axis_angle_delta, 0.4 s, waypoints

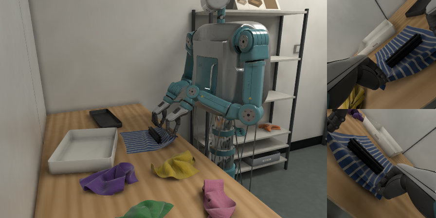R 310 -173 31, 0 0 -100, 100 0 0, 0, tips 14 43 123, 20 53 125, 4 54 125. L 320 35 58, 0 0 -100, -100 0 0, 0, tips 14 -45 122, 19 -56 125, 4 -53 124. Base. Camera 800 1097 532, -36 -89 -29, -92 38 -2

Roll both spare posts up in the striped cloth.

right position: 1.4 -0.1 2.3; rotation: 0.64 0.12 0.76 0.5; thumb: 0.4 2.1 -0.9; index: 0.0 -1.6 -0.7; middle: 0.0 -0.7 -0.3
left position: 0.9 0.1 0.3; rotation: -0.35 -0.71 -0.61 0.2; thumb: 0.4 -1.8 -0.8; index: 0.1 1.6 -0.7; middle: 0.1 0.4 -0.2
base: 0.0 0.0 0.0
